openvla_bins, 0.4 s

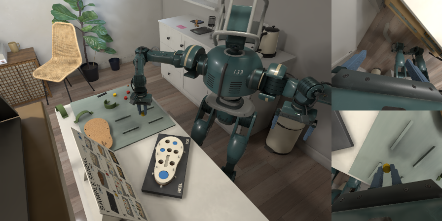R -131 11 1219, 2 77 63, -98 -10 14, 21. L 501 84 868, 2 78 63, -83 -33 44, 110. Base. Camera 876, -2 -77 -63

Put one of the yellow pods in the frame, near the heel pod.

163 166 70 128 128 128 42 128 128 128 128 128 128 255 128 128 128
